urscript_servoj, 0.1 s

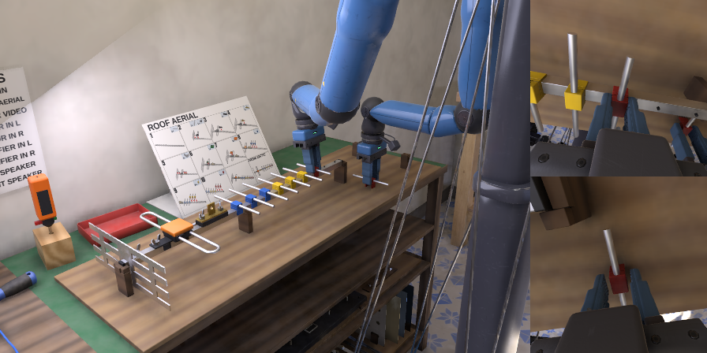R joints 7 -10 99 0 -89 -7, 368 -251 42, 0 0 -100, 0 -100 0, 31. L joints -36 29 58 5 -96 35, 469 -90 106, -17 1 -98, -1 -100 -1, 19. Torso joints 829. Base. Camera -416 1012 666, 65 -66 -38, -72 -69 -4
servoj([0.1197, -0.1753, 1.7262, -0.0020, -1.5500, -0.1184]) # right
rq_move(172) # right
servoj([-0.6225, 0.5148, 1.0186, 0.0953, -1.6798, 0.6171]) # left
rq_move(203) # left
set_torso([0.829])
set_base([0.000, 0.000, 0.0000])

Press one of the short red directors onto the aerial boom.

rq_move(254) # right
servoj([-0.6216, 0.5142, 1.0190, 0.0970, -1.6785, 0.6159]) # left
rq_move(157) # left
set_base([0.000, 0.000, 0.0001])
